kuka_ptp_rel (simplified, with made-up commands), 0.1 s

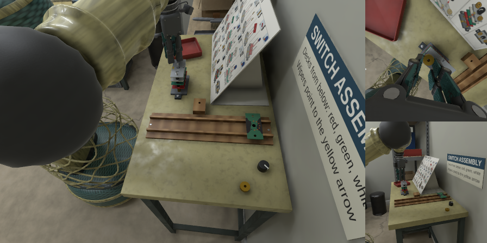R joints 117 29 80 121 -67 -82 -113, 535 34 117, 0 0 -100, 38 -93 0, 24. Torso joints 426. Camera 642 -550 521, -11 59 -80, 99 7 -8

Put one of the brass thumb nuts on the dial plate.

PTP_REL {A1 -0.03, A2 -0.03, A3 -0.11, A4 0.13, A5 -0.13, A6 0.16, A7 0.11}
GRIP(16.0)
